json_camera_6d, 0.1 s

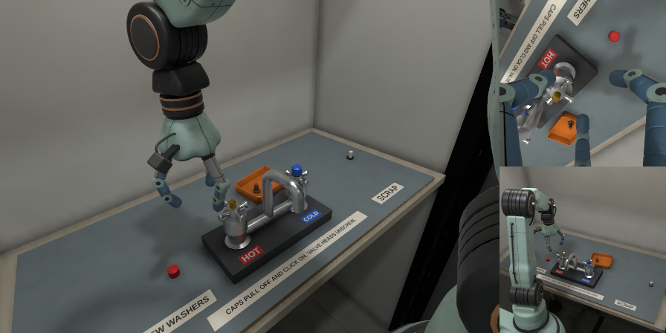R -85 48 460, 7 85 51, -73 -31 61, 70, tips 0 -43 146, 37 21 146, -37 21 146. Base. Camera 456, -8 -86 -51
{"arm": {"position": [-0.085, 0.048, 0.460], "rotation": [-0.675, 0.419, -0.608, -0.735, -0.306, 0.605], "gripper": 0.070, "thumb": [0.000, -0.043, 0.146], "index": [0.037, 0.021, 0.146], "middle": [-0.037, 0.021, 0.146]}, "base": [0.000, 0.000, 0.000]}

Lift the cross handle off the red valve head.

{"arm": {"position": [-0.055, 0.022, 0.458], "rotation": [-0.764, 0.383, -0.519, -0.640, -0.351, 0.683], "gripper": 0.070, "thumb": [0.000, -0.043, 0.146], "index": [0.037, 0.021, 0.146], "middle": [-0.038, 0.022, 0.146]}, "base": [0.000, 0.000, 0.000]}
